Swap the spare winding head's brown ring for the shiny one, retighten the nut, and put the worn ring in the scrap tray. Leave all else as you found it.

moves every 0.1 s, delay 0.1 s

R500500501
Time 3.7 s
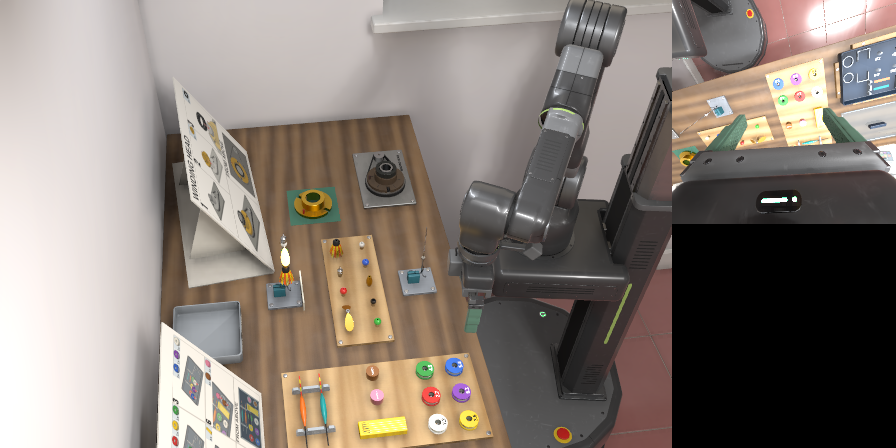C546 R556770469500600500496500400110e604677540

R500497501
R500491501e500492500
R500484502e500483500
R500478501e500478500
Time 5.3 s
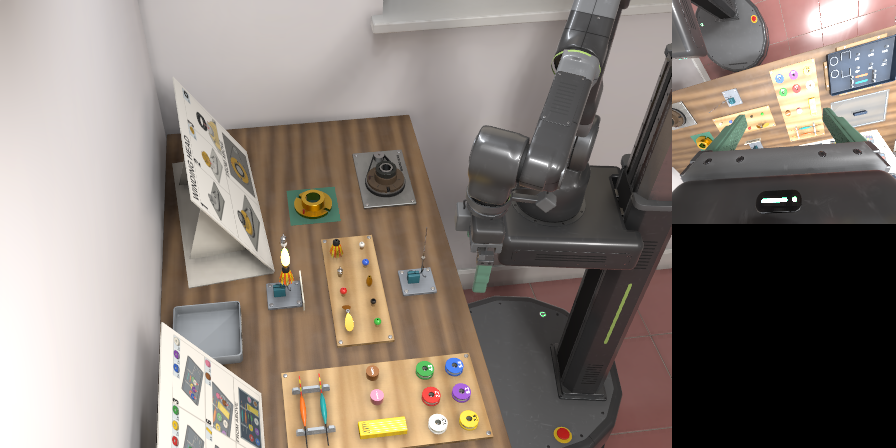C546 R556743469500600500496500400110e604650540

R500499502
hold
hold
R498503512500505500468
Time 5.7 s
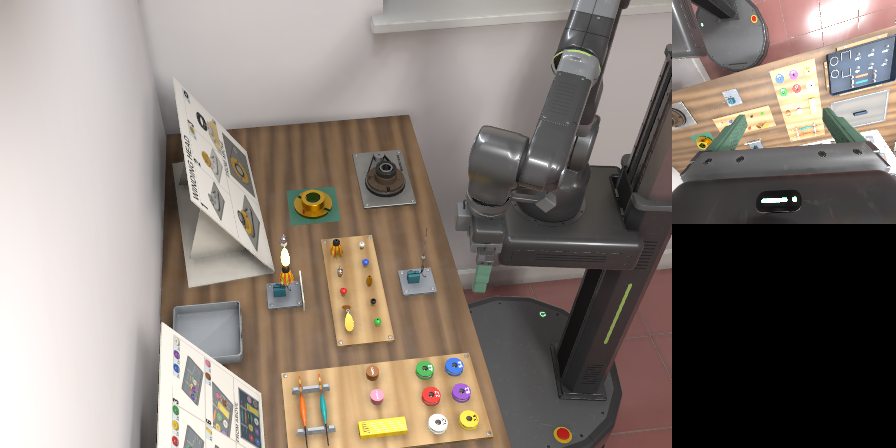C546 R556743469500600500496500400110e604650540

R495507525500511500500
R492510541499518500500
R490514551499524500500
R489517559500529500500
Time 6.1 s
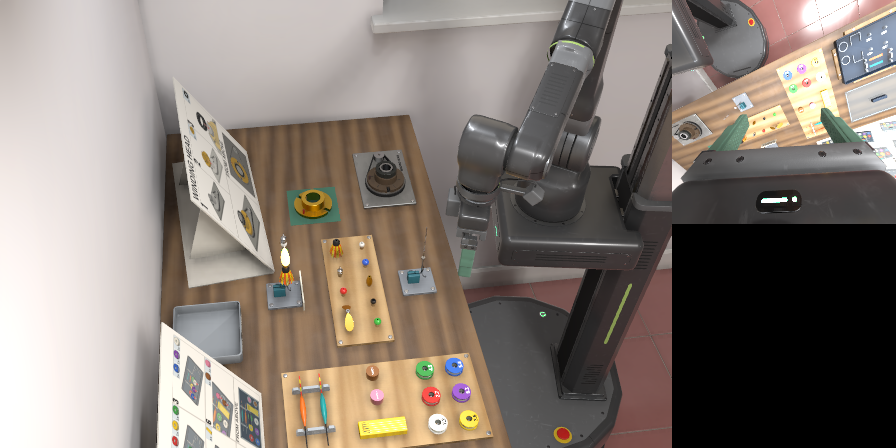C546 R552747485500600499470499404083e606648549

R488518561501533500500
R488518562501535500500
R488518563501537500500
R488518563501538500500
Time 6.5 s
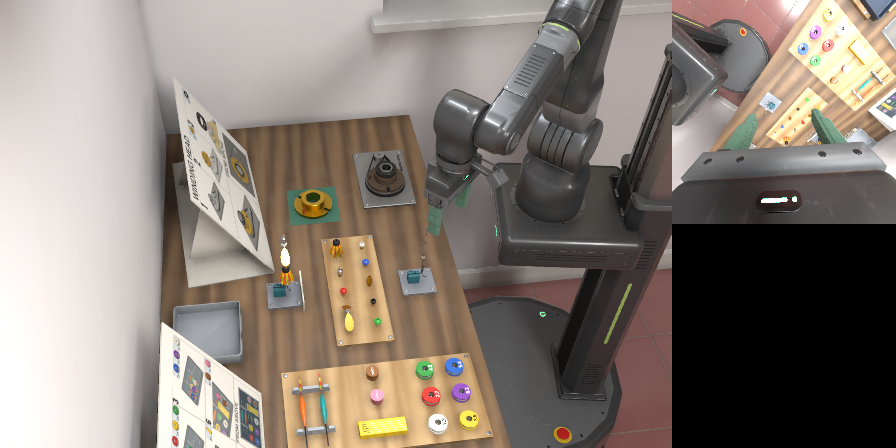C546 R547756511501600499427500432078e609647558

R488518562501539500500
R488518562501540501500
R487519562501541501500
R487519562501542500500
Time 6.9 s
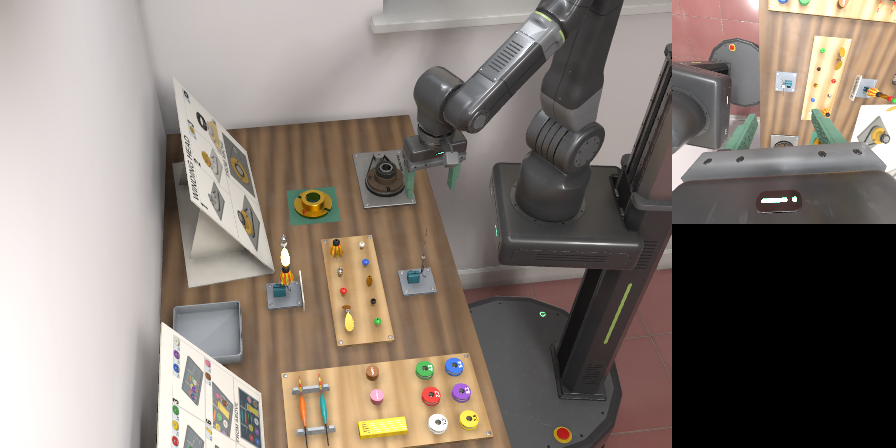C546 R542764538500600499401500486078e609647562

R487519562501542500500
R487519563501541500500
R487519563501541500500
R487519562501541500500
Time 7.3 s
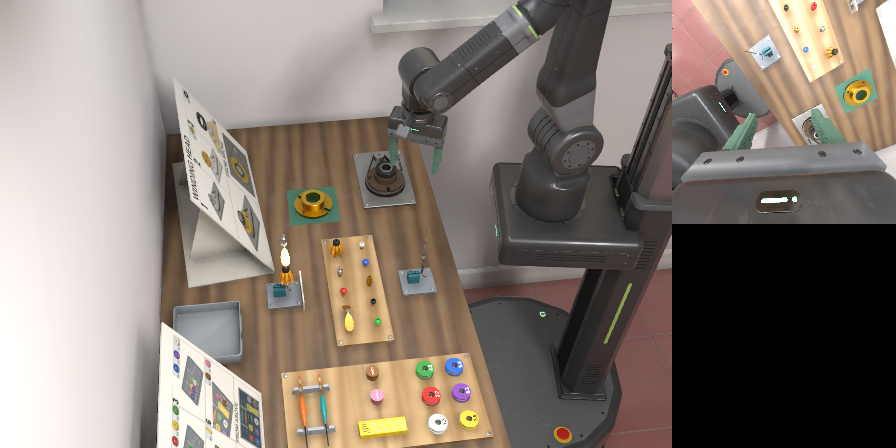C546 R536772565501600499412501547078e600648562

R487519562501540500500
R487522562501538500500
R487526560502537500500
R488534555502536500500
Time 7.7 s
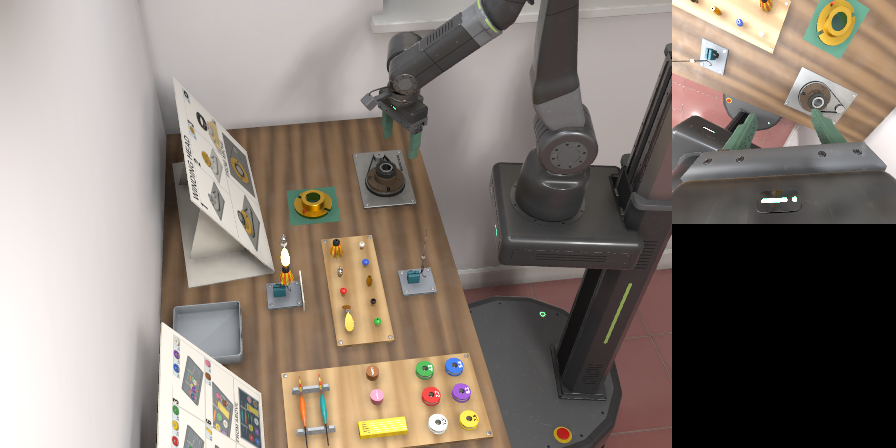C546 R531782591501600499452501588078e584651569

R490541548501534500500
R492547537501530500500
R495548525501525500500
R497539512501518500500
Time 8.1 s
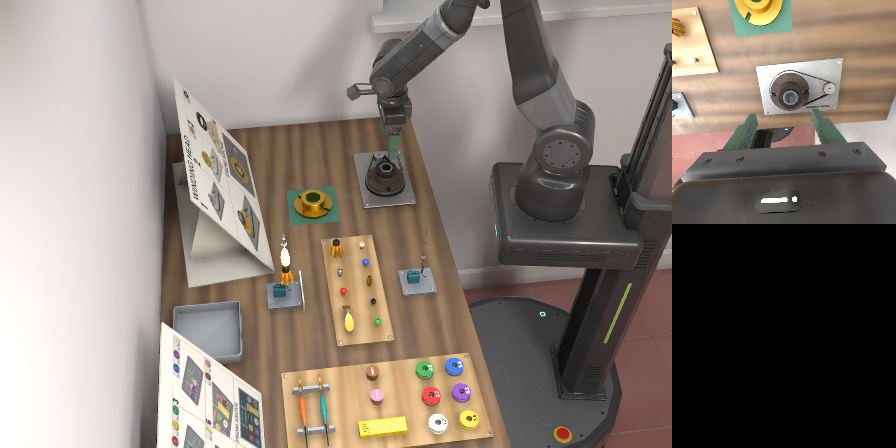C546 R528801607501600499496501600078e562661580

R499527504501512501500
R500514500501506501500
hold
hold
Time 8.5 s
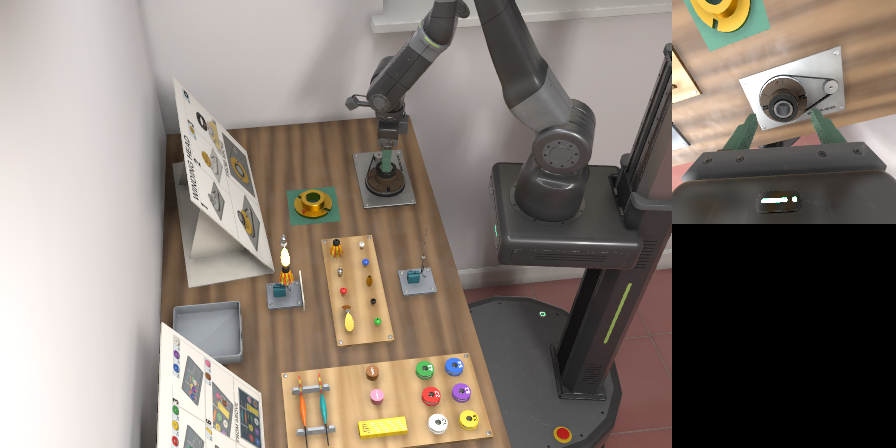C546 R527809608500600499507501600078e555666583

hold
hold
hold
R501499499
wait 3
R502508499500500500492
R502517499
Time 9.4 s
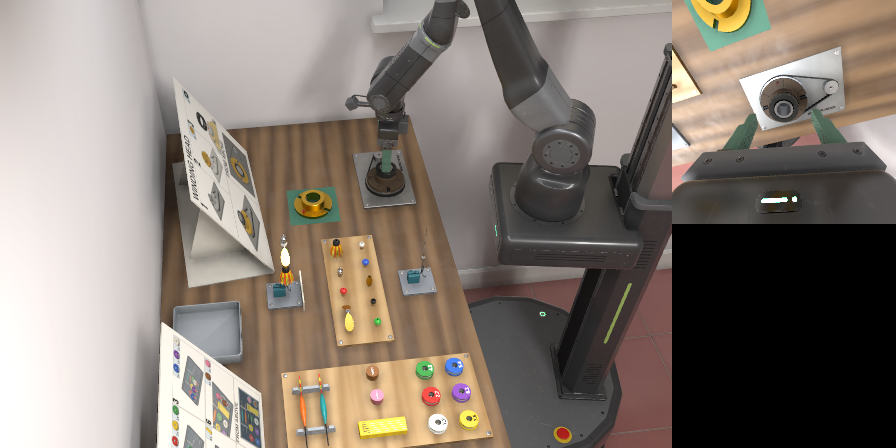C546 R527809608500600500507500600078e554667583

R501519500
R501516500
R501512499
R501508499
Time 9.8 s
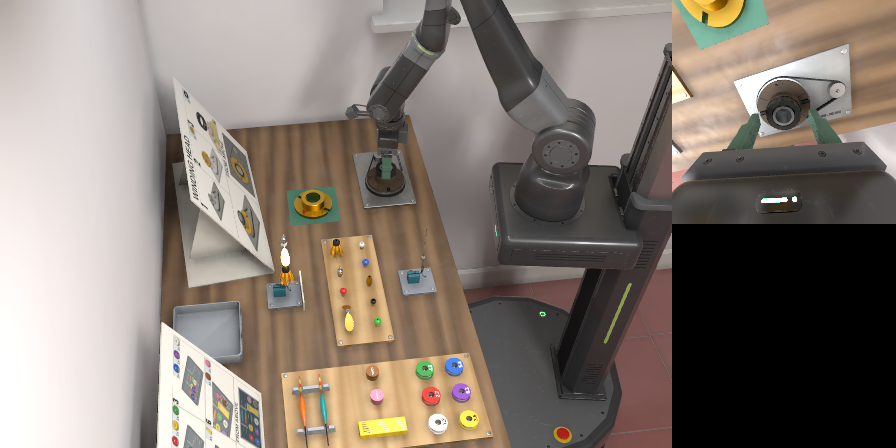C546 R527817608500600499507501600070e548672585

hold
R501500500
R501499500501499500460
R501499500501499500460
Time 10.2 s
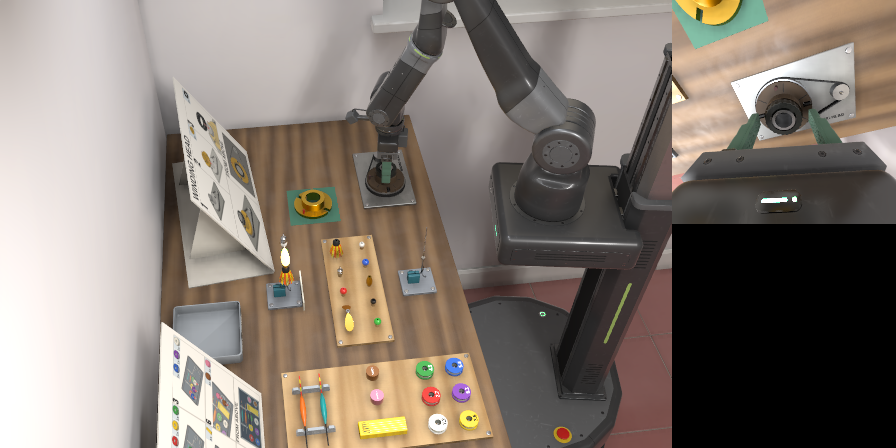C546 R527819608500600500507500600070e547673585

R501499499500500500460
hold
R501500500500500500460
R501500500500500500460
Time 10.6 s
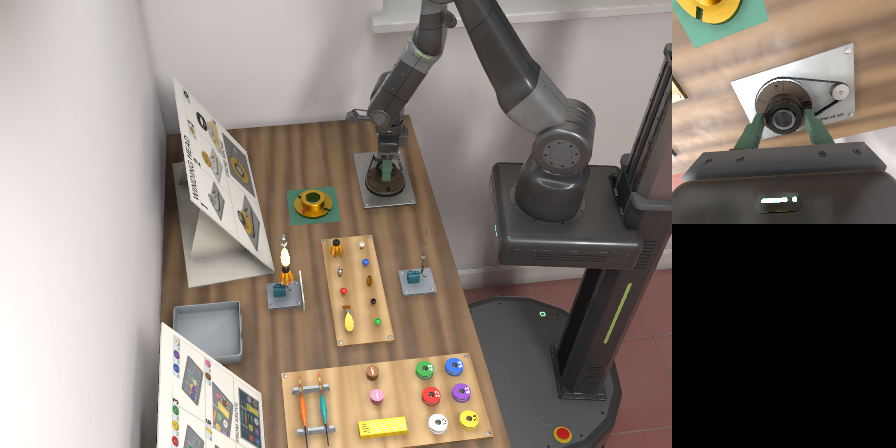C546 R527818608500600500506500600051e547672585

R501500500500500500490
R501500500500500500490
R501500500500500500490
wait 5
R501499500500476500500
R501499500500451500500
R501499500500441500500
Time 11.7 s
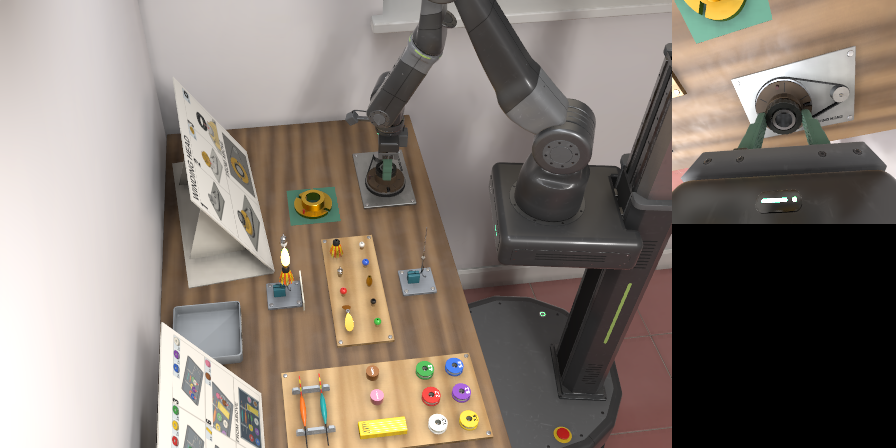C546 R527819608500600500482500598051e547672585

R501499500500440500500
R501499499499440500500
R501499499499440500500
R501499499499440500500
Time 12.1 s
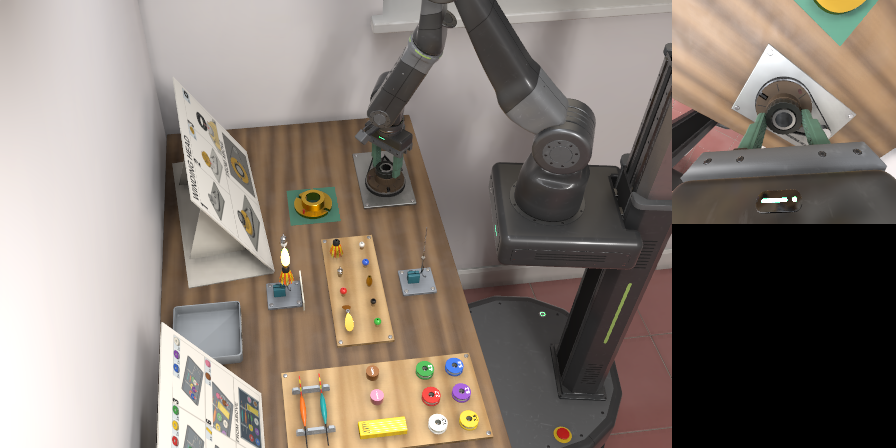C546 R527818608500600500412500548051e547672585

R501499499499441500500
R502499499500441500500
R502499499500440500500
R502498499500440500500
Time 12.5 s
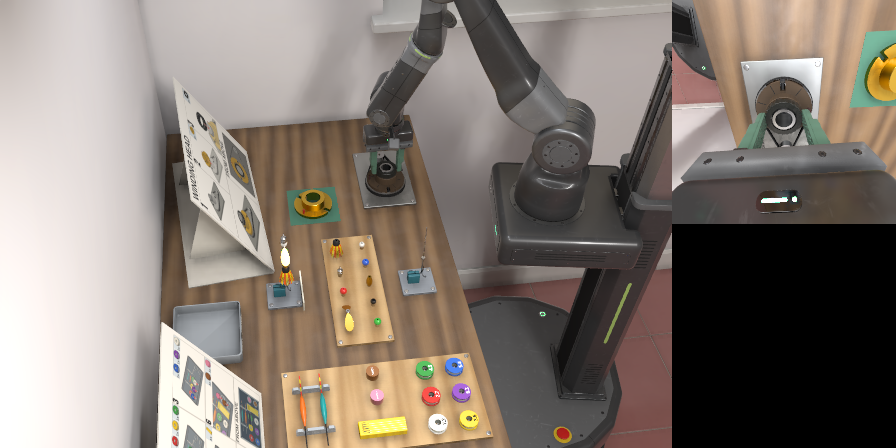C546 R527818608500600500408500461051e547672585

R502498499500441500500
R502498499500441500500
R503498499500440500500
R503498499500440500500
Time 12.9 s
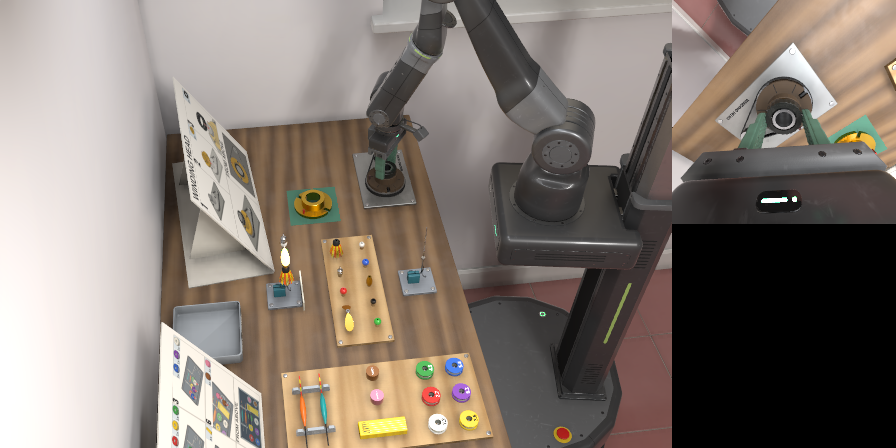C546 R527818608500600500473500404051e547672585

R503498499500440499500
R503498500500441499500
R503498500500441499500
R503498500500440499500
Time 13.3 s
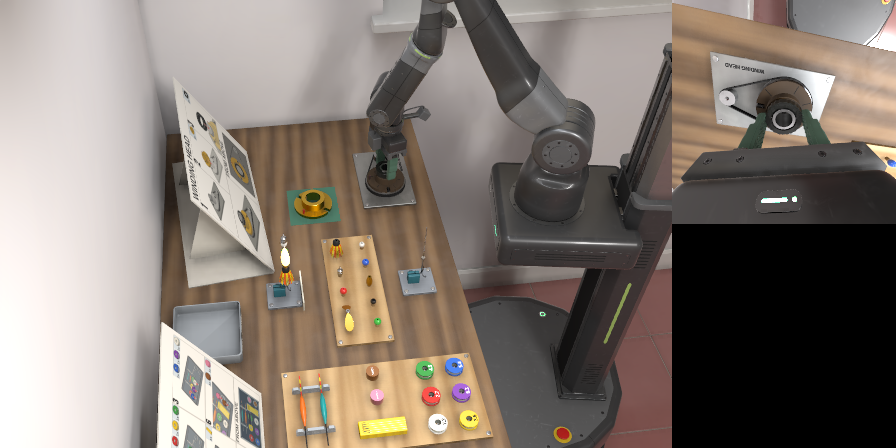C546 R527818608500600500558500418051e547672585

R503498500500440500500
R503497501500440500500
R502497501500441500500
R502497501501441500500
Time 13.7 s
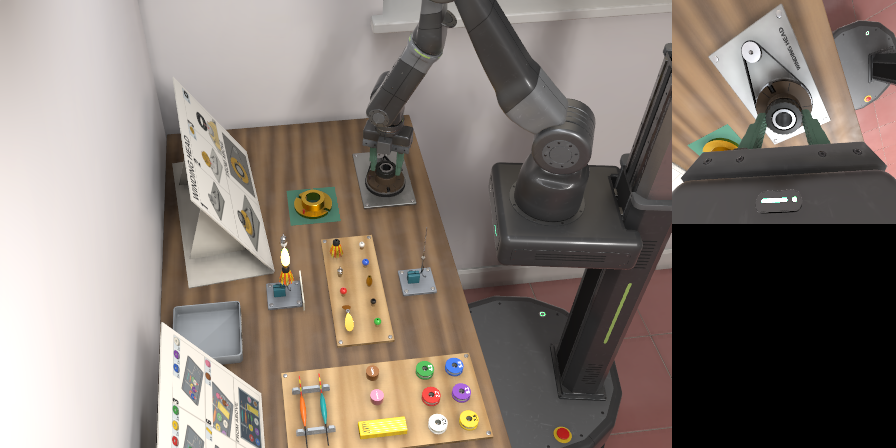C546 R527818608500600499600500495051e548672585

R502497501501440500500
R502497501500440500500
R501497501500444500500
R501497501500465500500
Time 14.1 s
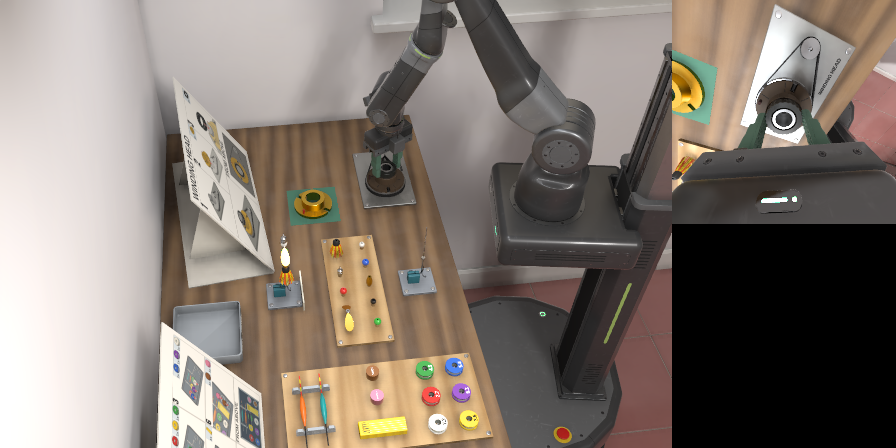C546 R527818608500600500567500574051e548672585

hold
hold
hold
R501497500500500500511
hold
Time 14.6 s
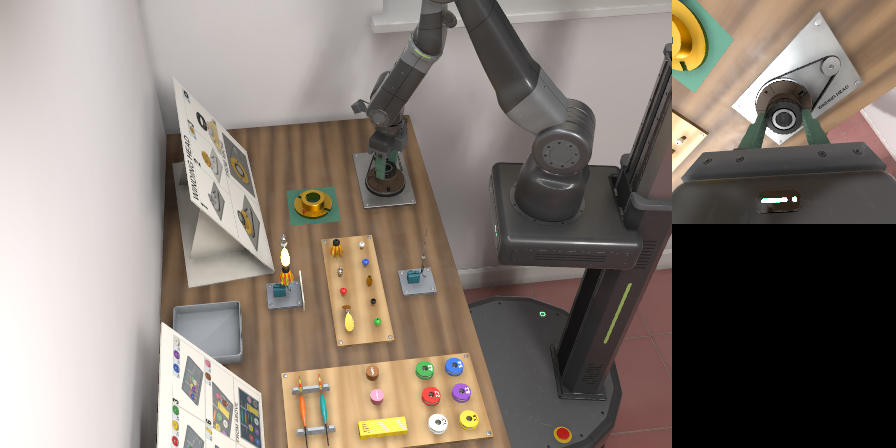C546 R527818608500600500551500586051e547672585

hold
hold
R501500500500514500500
R500500500500537500500
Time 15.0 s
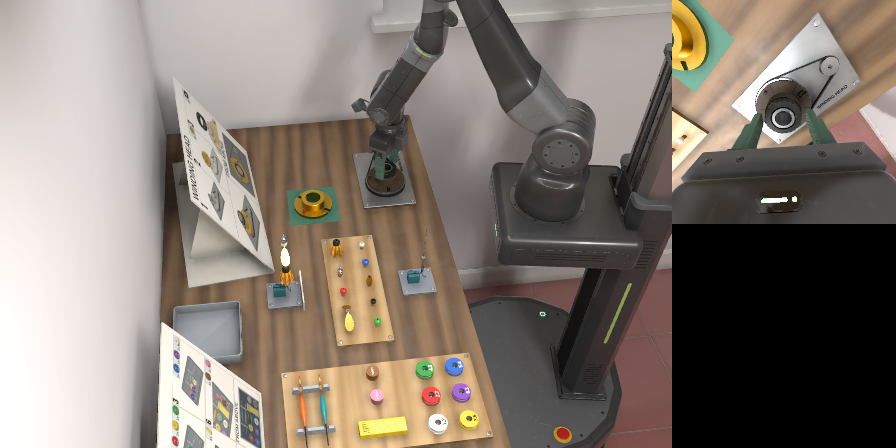C546 R527818608500600500557500582062e548672585

R501500500501553500500
R501499499501559500500
R501500499500560500500
R501500500500560500500
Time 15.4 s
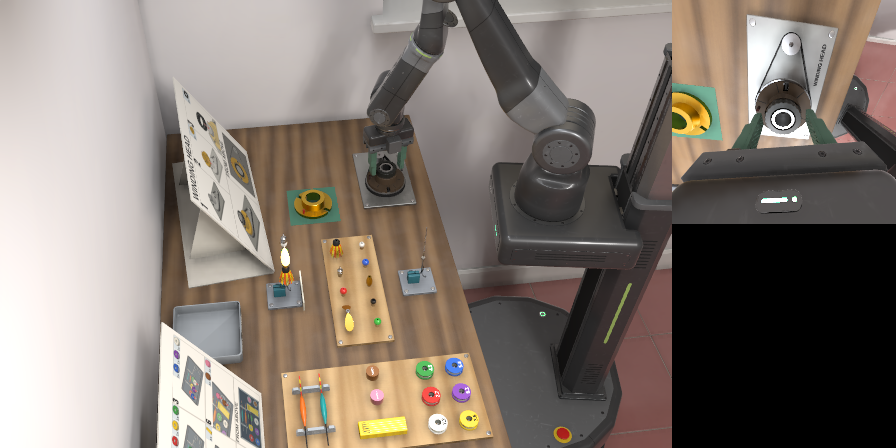C546 R527818608500600500599500512062e548672585

R501500500500559500500
R501499499500559500500
R501499499500560500500
R501500500501560500500
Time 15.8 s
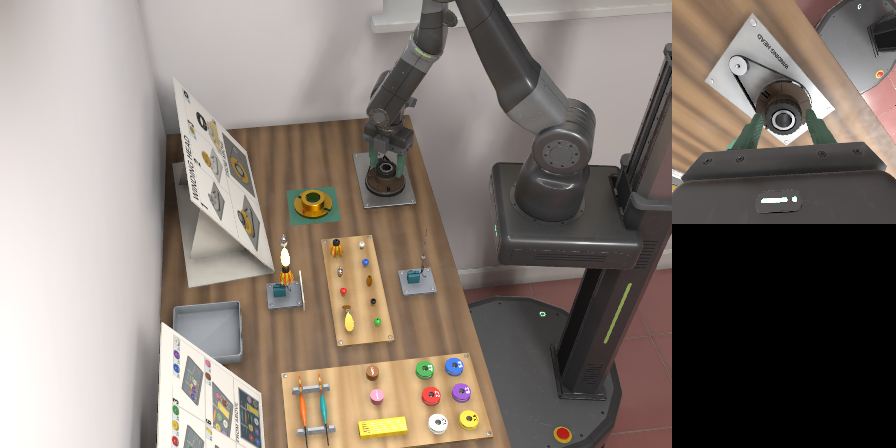C546 R527818608500600500571500430062e548672585

R501500500501559500500
R501500499500559500500
R500499499500559500500
R500499500500560500500
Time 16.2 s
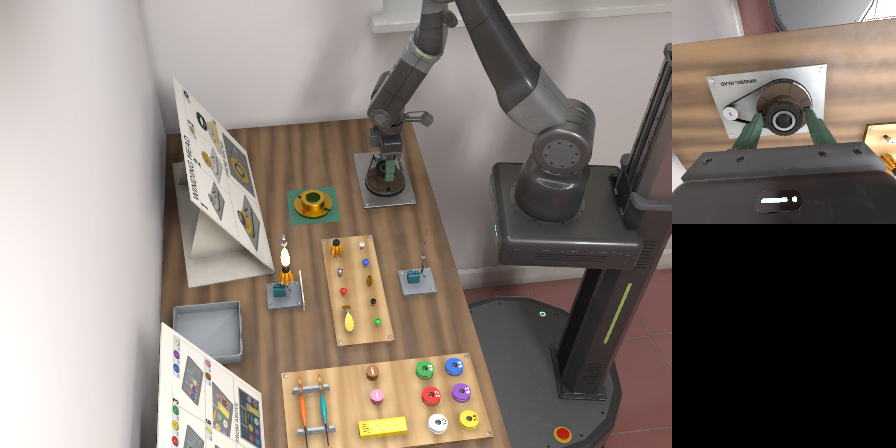C546 R527818608500600500490500401062e547672585

R501500500500560500500
R501500500500559500500
R501500499500559500500
R501500499500560500500
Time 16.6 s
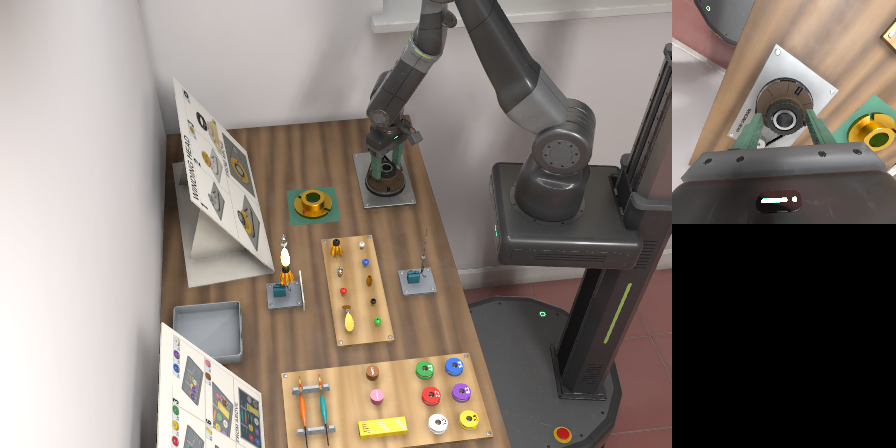C546 R527818608500600500416500446062e547672585

R501500499500560500500
R501499500500559500500
R501499500500559500500
R501500499501560500500
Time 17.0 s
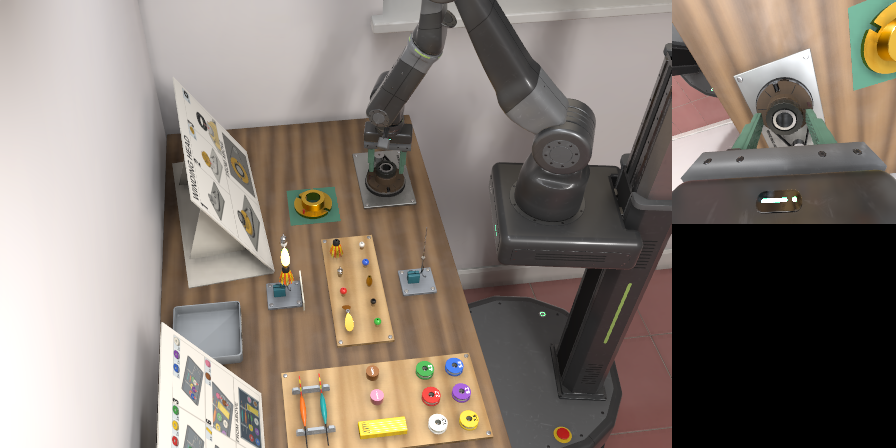C546 R527818608500600499405501532062e547672585

R501500499501560500500
R501500499500559500500
R501499500500559500500
R501499500500560500500
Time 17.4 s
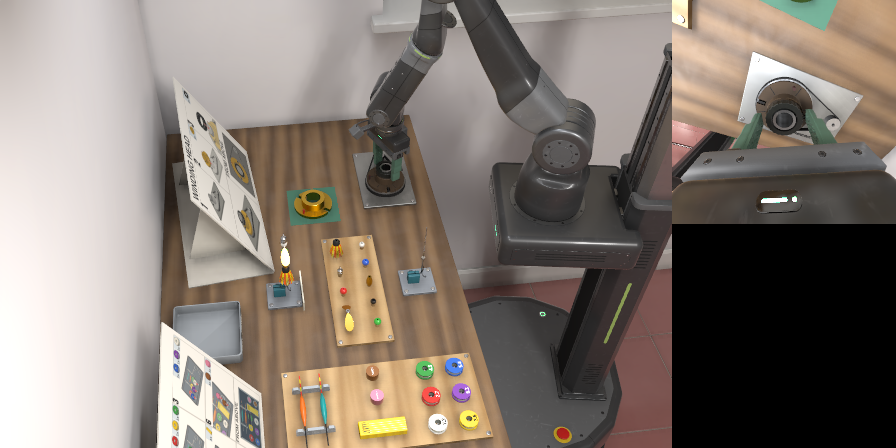C546 R527819608501600500465501594062e547673585

R501500500501546500500
R501500499501522500500
hold
hold
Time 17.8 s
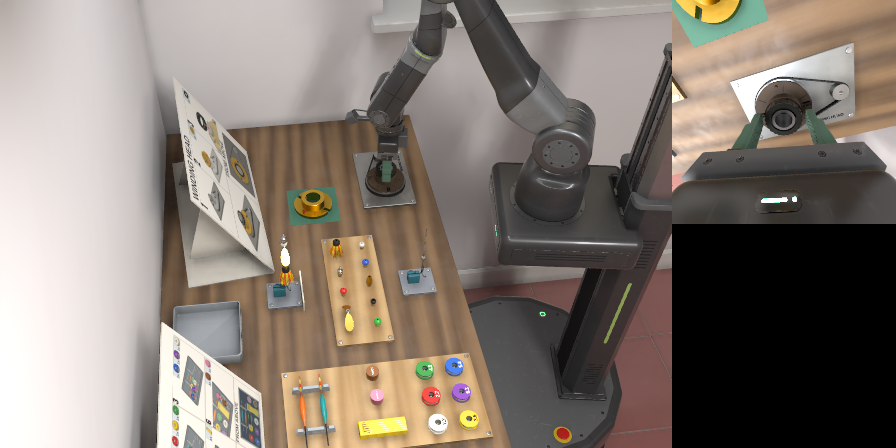C546 R527819608501600500507500600062e547673585

hold
R501499500500500501460
R501499500500500501460
R501499500500500500460
hold
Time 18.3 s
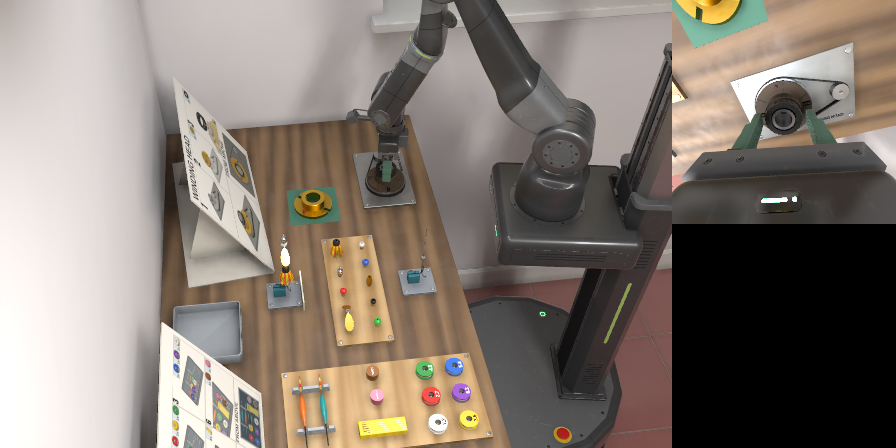C546 R528819608500600500507500600052e547672585

R500500500500500500460
R500500500500500500490
R500500500500487500490
R500499500500463500490
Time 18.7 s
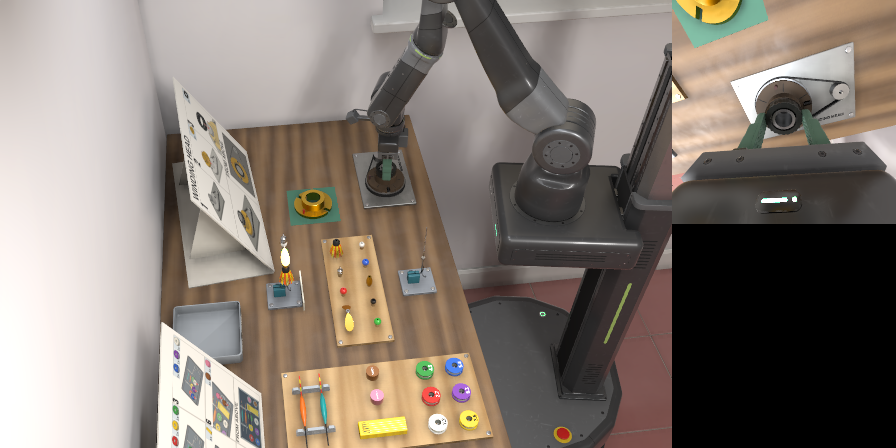C546 R528819608500600500500500600051e547672585

R500499500500446501500
R500499500500441501500
R500499500500441500500
R500499499500440500500
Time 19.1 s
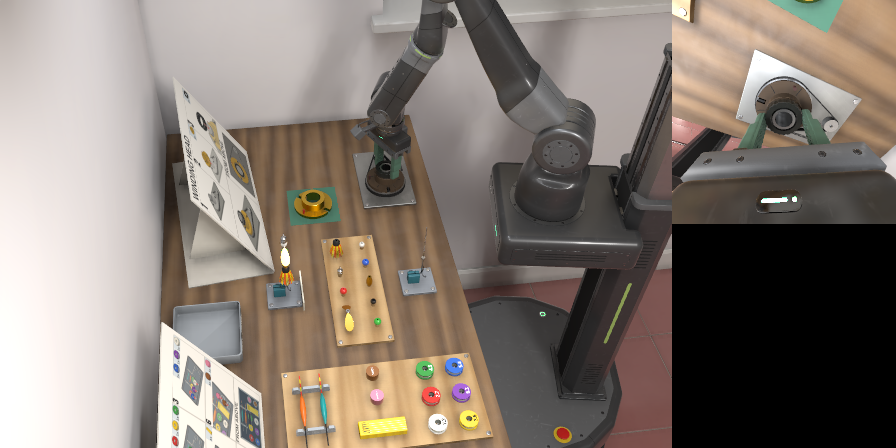C546 R527818609500600500425500566051e547672585

R500499499500440500500
R500499499500440500500
R501499499500441500500
R501499499500441500500
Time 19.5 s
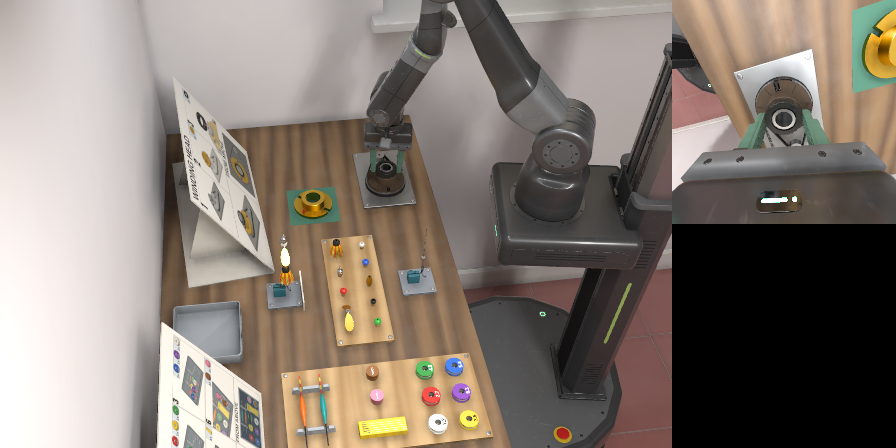C546 R527818609500600500402500483051e547672585

R502499499500440500500
R502498499500440500500
R502498499500440500500
R502498499500441500500
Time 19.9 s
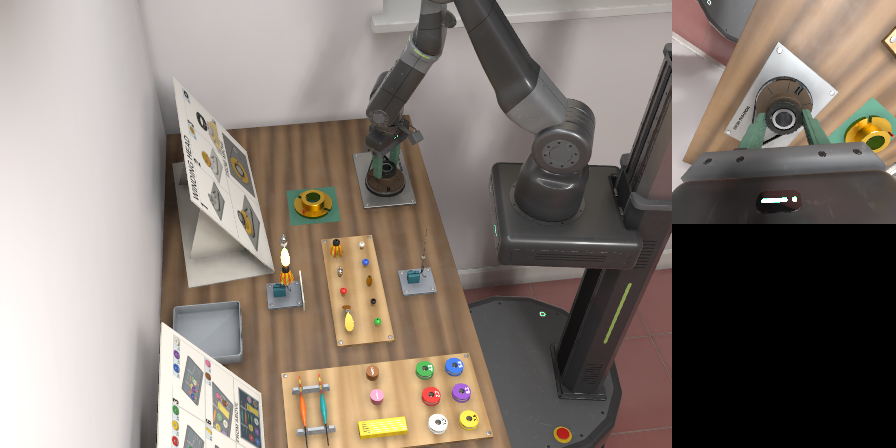C546 R527818608500600500452500412051e547672585

R503498499500441500500
R503498500500440500500
R503498500500440500500
R503498500500441500500
